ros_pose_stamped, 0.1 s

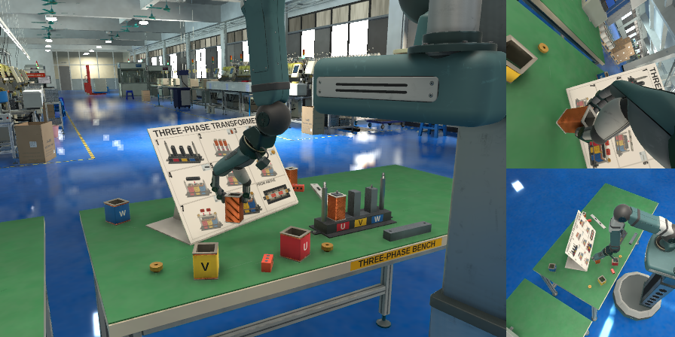R 487 100 123, 20 -26 -95, 80 60 0, 34, tips 16 19 124, 22 68 125, 5 68 125. Base. Camera -301 635 416, 78 -59 -23, -61 -79 -1
pose: {position: {x: 0.4870, y: 0.0996, z: 0.1233}, orientation: {x: 0.442, y: 0.882, z: -0.072, w: 0.147}}
gripper: {position: 0.0343}
thumb: {thumb_x: 0.0155, thumb_y: 0.0189, thumb_z: 0.1243}
index: {index_x: 0.0215, index_y: 0.0681, index_z: 0.1251}
middle: {middle_x: 0.0046, middle_y: 0.0683, middle_z: 0.1254}
base: {forward: 0.0000, left: 0.0000, turn_left: 0.000}

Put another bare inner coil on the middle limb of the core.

pose: {position: {x: 0.4905, y: 0.0509, z: 0.1577}, orientation: {x: 0.487, y: 0.858, z: -0.085, w: 0.144}}
gripper: {position: 0.0195}
thumb: {thumb_x: 0.0167, thumb_y: 0.0399, thumb_z: 0.1197}
index: {index_x: 0.0208, index_y: 0.0560, index_z: 0.1215}
middle: {middle_x: 0.0047, middle_y: 0.0599, middle_z: 0.1225}
